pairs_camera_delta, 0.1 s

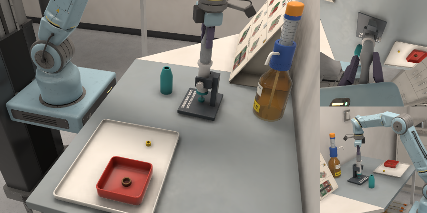R 125 -165 787, 0 81 59, 15 58 -80, 35. Camera 544, 0 -81 -59

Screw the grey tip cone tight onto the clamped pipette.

position x=+0 y=+0 z=+0 rotation rx=-0.3 ry=-0.2 rz=-0.2 grip=+10
